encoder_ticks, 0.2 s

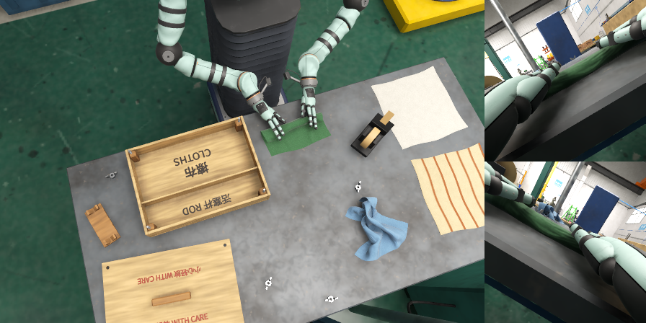R joints 29 31 -70 89 -27 -52 129, 471 -53 816, 46 35 -81, 87 -2 49, 24, tips 47 87 62, 22 121 81, 3 127 86. L joints 24 28 -62 90 -29 -49 121, 471 54 819, 47 -35 -81, -87 -2 -49, 25, tips 46 -88 62, 22 -120 81, 4 -129 86. Torso joints 336. Base. Camera 958 -358 2091, -29 10 -95, 31 95 1
2384,2397,1257,3064,1740,1452,3515,24,47,87,62,22,121,81,3,127,86,2324,2371,1341,3071,1719,1494,3422,25,46,-88,62,22,-120,81,4,-129,86,336,0,0,2048

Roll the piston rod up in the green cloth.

2393,2393,1260,3046,1743,1467,3514,23,47,88,62,22,121,81,3,125,87,2335,2363,1343,3044,1723,1512,3423,21,46,-88,63,22,-121,81,2,-124,90,336,0,0,2048
